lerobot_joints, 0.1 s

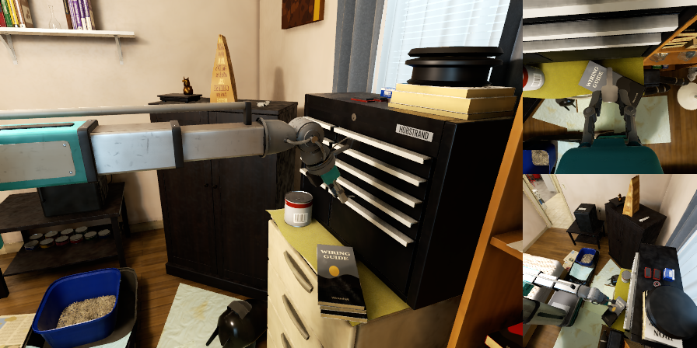R joints 91 126 145 1 -57 -1, 32 -857 273, 0 -55 -84, -100 1 0, 22. Torso joints 786. Camera -549 -442 583, 88 -32 -35, -34 -94 0
{"j1.pos": 91.3, "j2.pos": 125.8, "j3.pos": 144.5, "j4.pos": 0.7, "j5.pos": -56.9, "j6.pos": -1.2, "grip.pos": 31, "t1.pos": 786.1}

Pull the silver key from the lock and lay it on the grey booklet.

{"j1.pos": 91.3, "j2.pos": 125.9, "j3.pos": 144.5, "j4.pos": 0.7, "j5.pos": -56.8, "j6.pos": -1.2, "grip.pos": 18, "t1.pos": 775.5}
